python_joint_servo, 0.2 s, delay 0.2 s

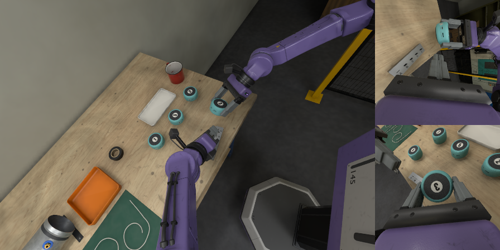R joints 118 83 45 121 106 28 -34, 503 -225 102, 49 63 -60, 73 -68 -13, 70. L joints 120 13 42 96 40 -34 138, 482 -104 137, -6 -84 -54, -55 -43 71, 0. Torso joints 761. Camera 369 124 691, 33 -35 -88, -90 -40 -18
right.servo_j([2.060, 1.443, 0.788, 2.115, 1.850, 0.489, -0.590])
right.gripper.move(0.070)
left.servo_j([2.100, 0.229, 0.740, 1.676, 0.696, -0.587, 2.404])
left.gripper.move(0.000)
torso.move(0.761)

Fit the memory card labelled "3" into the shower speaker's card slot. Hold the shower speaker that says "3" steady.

right.servo_j([2.061, 1.444, 0.788, 2.116, 1.849, 0.489, -0.590])
right.gripper.move(0.059)
left.servo_j([1.964, 0.249, 0.839, 1.631, 0.828, -0.496, 2.441])
